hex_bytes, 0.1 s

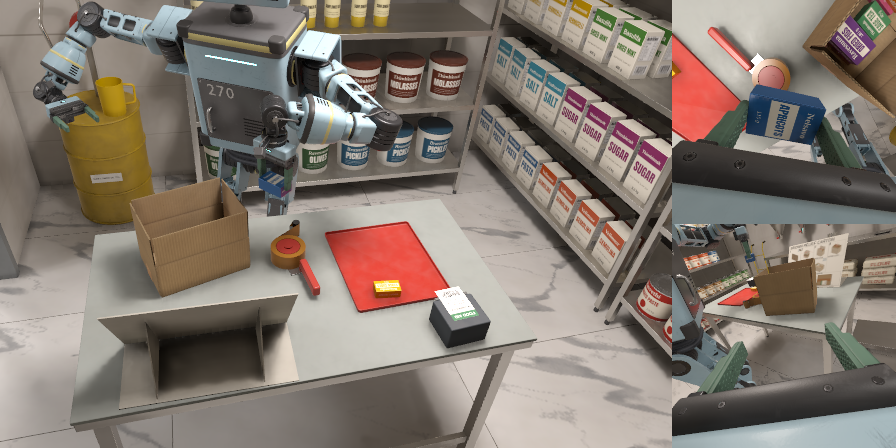R -801 891 1625, 75 17 -64, -65 -1 -76, 96. L -117 832 1253, 1 100 0, -83 0 56, 79. Base. Camera 1124, 4 61 79, 100 -6 0

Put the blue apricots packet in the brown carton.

80080080080080080020E9098F28137F57EE887637800800800
